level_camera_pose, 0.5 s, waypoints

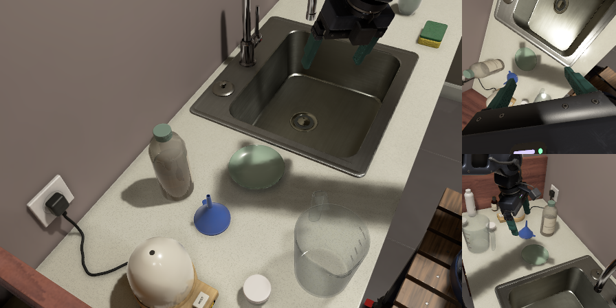R 165 483 620, -22 97 14, 95 17 26, 98. Camera 801, -4 77 64, 100 5 0
R541621405478597514595517526098

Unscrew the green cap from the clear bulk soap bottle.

R522623402461589524562544435090
